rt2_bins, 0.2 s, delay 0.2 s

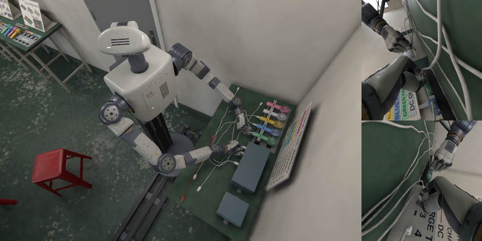R 547 197 49, 78 24 -58, -28 96 2, 2, tips 15 35 124, 16 59 125, 6 45 62, -10 43 56, -22 41 51. L 515 357 49, 90 16 -40, -18 98 0, 0, tips 15 -36 124, 16 -57 125, 7 -46 62, -10 -43 55, -22 -42 51. Base. Camera 647 -280 1214, -41 30 -86, 73 68 -11

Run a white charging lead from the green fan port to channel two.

0 128 128 128 128 128 128 255 124 98 142 123 155 144 128 128 128 128 128 128 128 128 128 130 129 127 128 128 128 255 123 159 145 122 100 146 128 128 128 128 128 128 128 128 128 128 128 128
